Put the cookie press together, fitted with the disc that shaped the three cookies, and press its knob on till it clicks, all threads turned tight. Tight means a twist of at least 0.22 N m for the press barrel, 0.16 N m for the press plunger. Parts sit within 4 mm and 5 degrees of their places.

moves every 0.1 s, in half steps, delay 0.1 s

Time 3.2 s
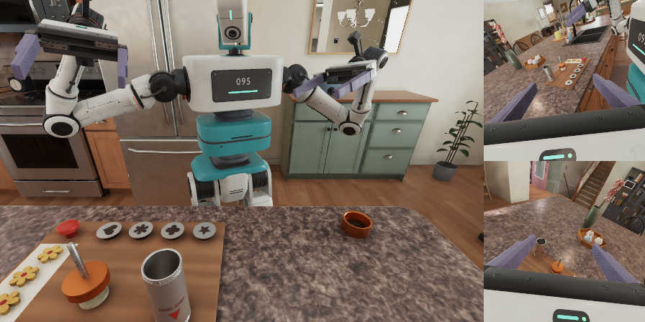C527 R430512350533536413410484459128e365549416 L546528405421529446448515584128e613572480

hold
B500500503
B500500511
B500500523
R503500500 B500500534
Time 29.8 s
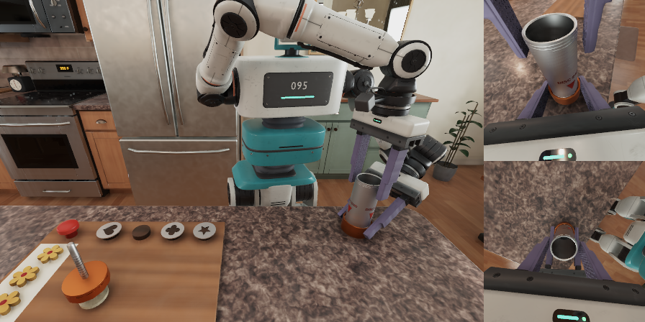C527 R570573359500600500465500594067e499485373 L567599357429560465456500590065e642590444

R500500500500470500500
R500500500500438500500
R498500499500414500500
R498500499500398500500
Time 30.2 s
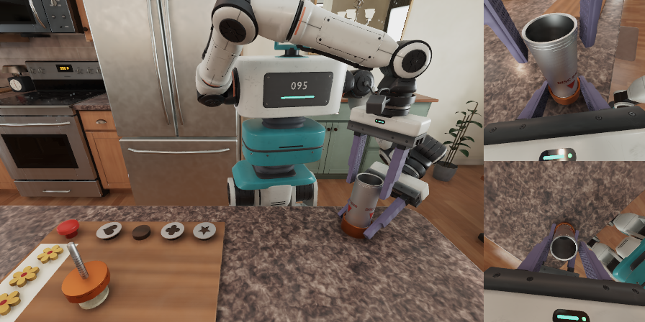C527 R570573359500600500437500578067e498486371 L567599357429560465456500590065e642590444

R499502502500392500500
R500500500500392500500
R500500500499392502500
R500500500500392500500
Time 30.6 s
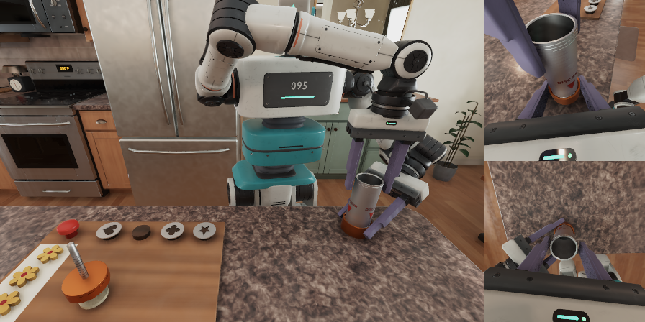C527 R570573359500600500400500507067e496493367 L567599357429560465456500590065e642590444

R500500500500392500500
R501500498500392500500e496518492
R500500500500390500500
R500500500500390500500
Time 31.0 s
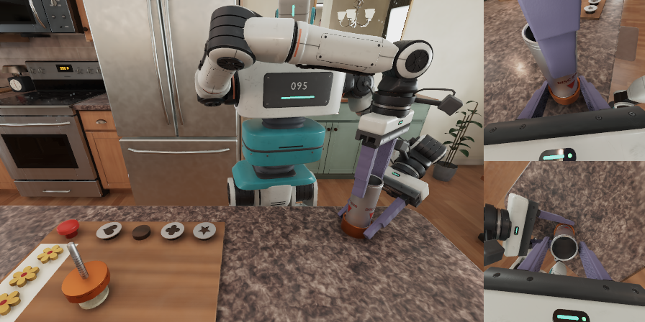C527 R570573359500600500427500431067e495498364 L567599357429560465456500590065e642590444

R500500500500392500500
R500502500500392500500
R500502500500392500500
R500500500500392500500
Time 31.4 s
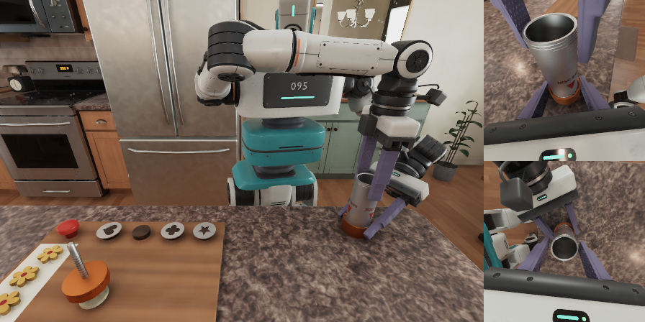C527 R570573359500600500502500400067e495503362 L567599357429560465456500590065e642590444

R500500500500390500500
R500500500500390500500
R500500500500392500500e500508497
R500500500500394500483
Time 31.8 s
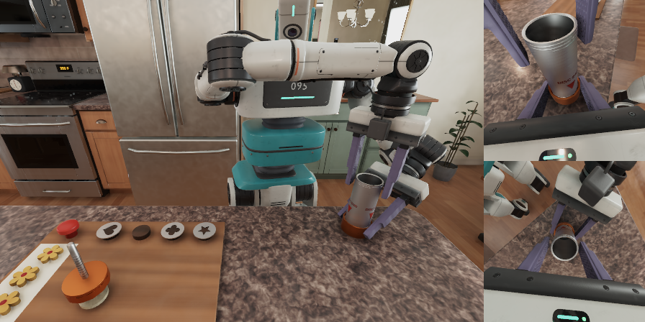C527 R570573359500600500576500435067e495507360 L567599357429560465456500590065e642590444

R500500500500408500500
R500500500500428500500
R500500500500458500500
R500500500500490500500
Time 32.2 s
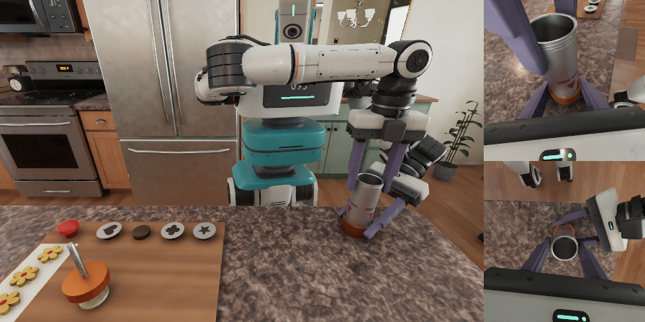C527 R570573359501600500600499492053e494509359 L567599357429560465456500590065e642590444

R500500500500530500494
R500502500500564500500
R500502500500590500500
R500502500500606500500
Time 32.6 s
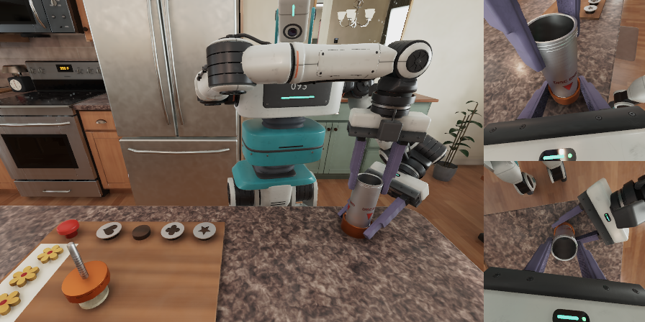C527 R570573359500600500588500453054e494508360 L567599357429560465456500590065e642590444

R500502500500612500500
R500502500500614500500
R500502500500614500500e501476508
R500502500500614500500
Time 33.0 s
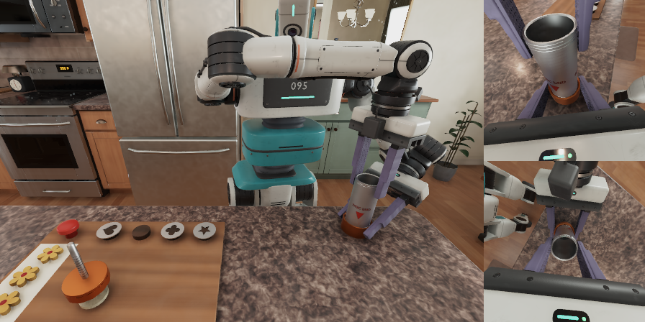C527 R570573359500600500532500405054e495506361 L567599357429560464456500590065e642590444

R500502500500614500500
R500502500500614500500
R500502500500614500500
R500502500498614499500
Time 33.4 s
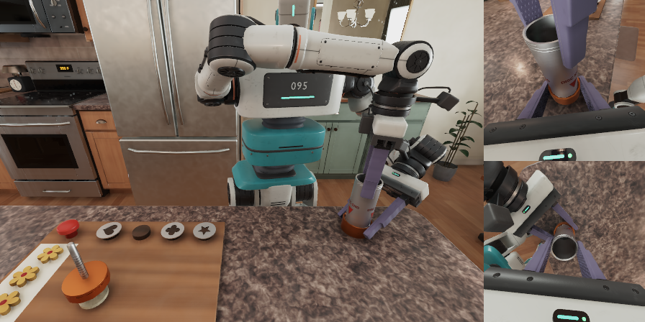C527 R570573359500600500448500415054e495501362 L567599357429560465456500590065e642590444

R500502500498614499500
R500502500500614500500e504472514
R501502498500614500500
R500502500498614499500
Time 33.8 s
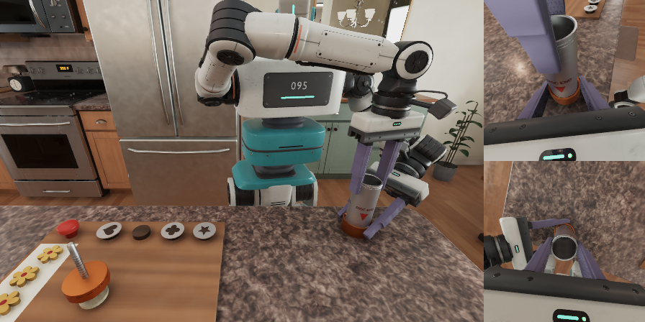C527 R570573359500600501401500485054e496496365 L567599357429561465456500590065e642590444

R500502500498614499500
R501502498500614500500
R501502498499614502500
R500500500499612502513
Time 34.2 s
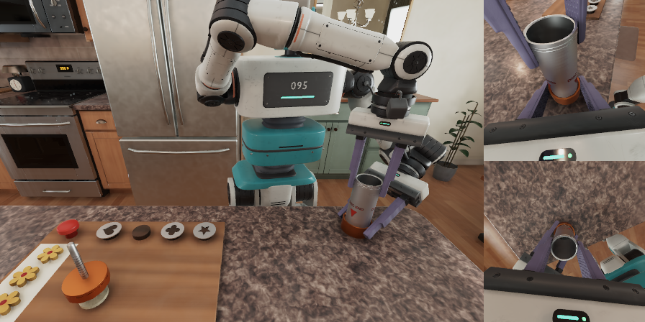C527 R570573359500600501425500567054e497490368 L567599357429560465456500590065e642590444

R498500499497598500500
R498500499499576502500
R500500500499542502500
R500500500499514502500
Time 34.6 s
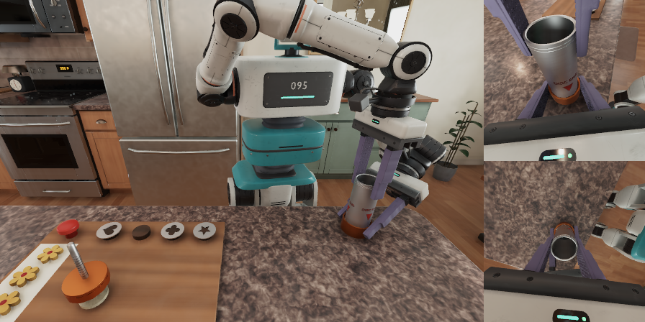C527 R570574359500600501482499598062e499485372 L567599358428560465456500590065e642590444

hold
hold
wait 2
R500500500500470500500
R500500500500436500500
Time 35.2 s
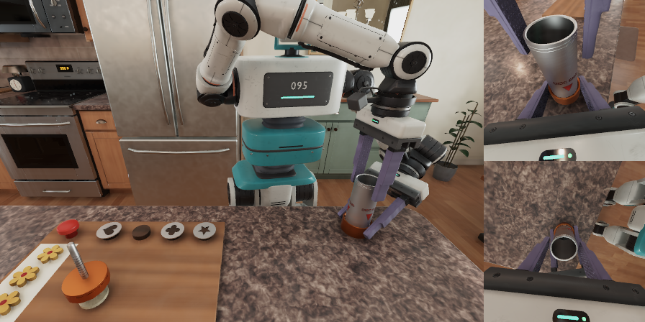C527 R570574359500600500485500599067e499484373 L567599357429560465456500590065e642590444

R498500499501410498500
R500500500501396498500
R500502500500390500500
R500502500500388500500e496522486
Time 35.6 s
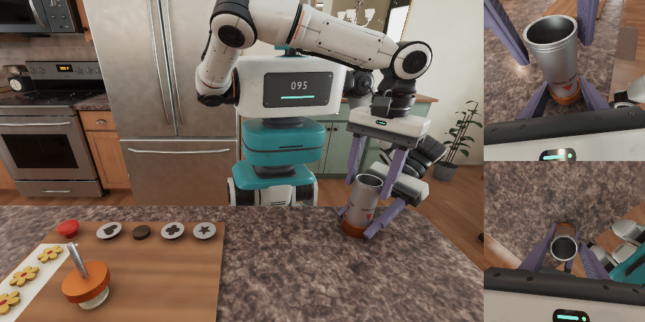C527 R570573359500600500429500570067e497489369 L567599357429560465456500590065e642590444

R500500500500388500500
R500500500498388499500
R500500500498388499500
R500500500500388500500
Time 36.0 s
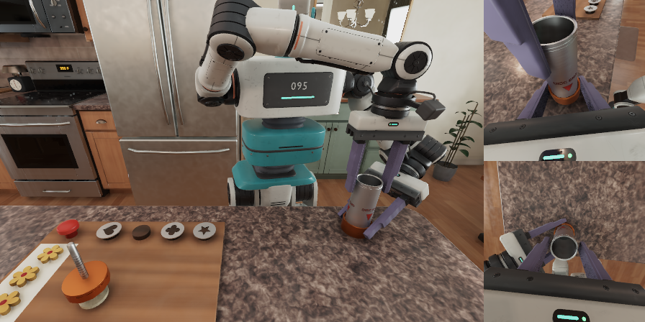C527 R570574359500600500400500492067e496494366 L567599357429560465456500590065e642590444

R502500501500388500500
R500500500500390500500
R500500500500390500500
R500500500500388500500
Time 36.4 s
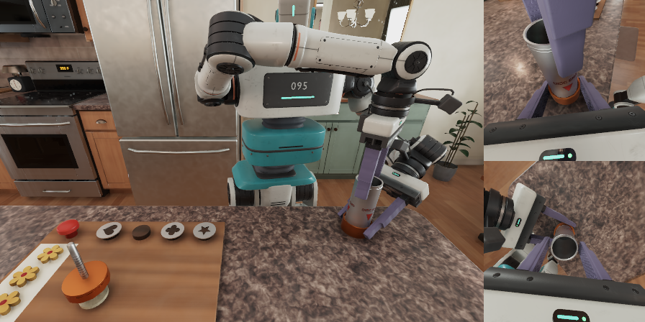C527 R570573359500600500440500420067e495500363 L567599357429560465456500590065e642590444

R500502500500388500500
R500500500500388500500e501512496
R500500500500388500500
R500500500500392500483
